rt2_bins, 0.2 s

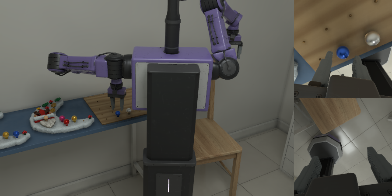R 451 -349 343, 0 0 -100, 0 -100 0, 94. L 332 275 69, -1 -1 -100, -18 -98 1, 41. Base. Camera -1256 80 927, 89 2 -45, 2 -100 1

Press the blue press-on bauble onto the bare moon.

0 128 128 128 128 128 128 0 128 128 128 128 128 128 143 128 128 128
